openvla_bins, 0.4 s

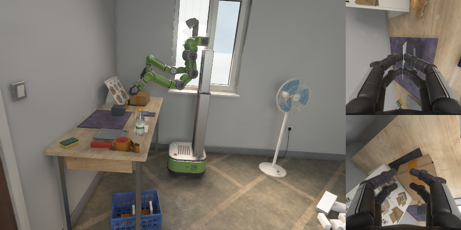R -338 -419 2428, -29 93 24, 84 37 -41, 27, tips 18 -22 146, 18 21 147, -18 22 147, -18 -22 147. L -389 -199 1900, -74 62 25, 67 72 20, 0, tips 19 5 146, 18 -6 146, -18 -7 146, -18 4 145. Base. Camera 657, 6 -94 -33

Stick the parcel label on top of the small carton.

119 146 77 116 69 85 56 128 128 128 128 128 128 128 128 128 128 128 128 134 92 187 128 211 133 0 128 128 128 128 128 128 128 128 128 128 128 128 128 128 128
